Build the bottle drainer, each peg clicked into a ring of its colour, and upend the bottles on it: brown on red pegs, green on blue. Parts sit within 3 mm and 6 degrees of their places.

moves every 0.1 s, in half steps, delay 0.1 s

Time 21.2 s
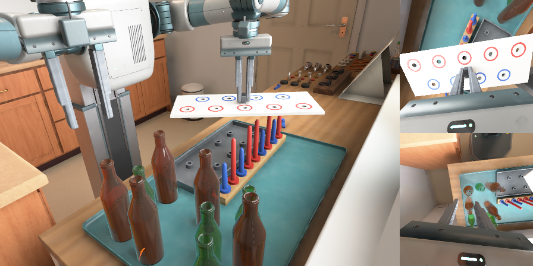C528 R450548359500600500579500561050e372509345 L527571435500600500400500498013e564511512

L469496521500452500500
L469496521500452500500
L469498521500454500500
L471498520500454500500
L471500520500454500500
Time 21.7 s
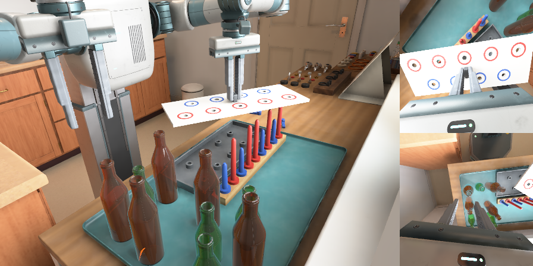C528 R450548359500600500579500561050e372509345 L521572439500600500407500463013e564510512

L471502520500452500500
L470508519499452502500
L470516519499452502500
L470528519499452502500
L472546518502456501500
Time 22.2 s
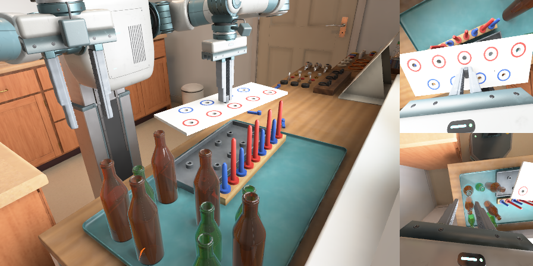C528 R450548359500600500579500561050e372509345 L515575442500600499427500432013e564511512

L478576515502466501500
L486608511500480500500e501566492
L492628508e502576496
L498632505500498500500
L498616505
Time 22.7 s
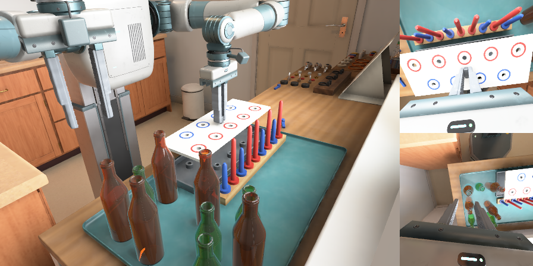C528 R450549359500600500579500561050e372509345 L512598444500600500439500421013e564524511

L501590503
L499554502
L501526503
hold
hold
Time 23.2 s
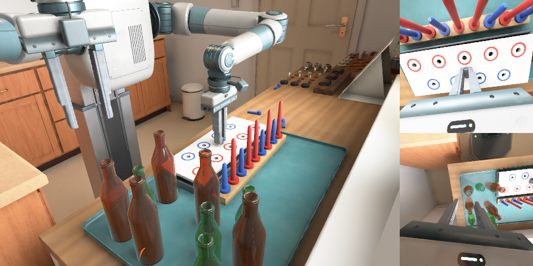C528 R450548359500600500579500561050e372509345 L512610444500600500439500421013e563532511

L498496504
hold
L498496504500498500500
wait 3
L502500501
L503504499498500499500
L503508499
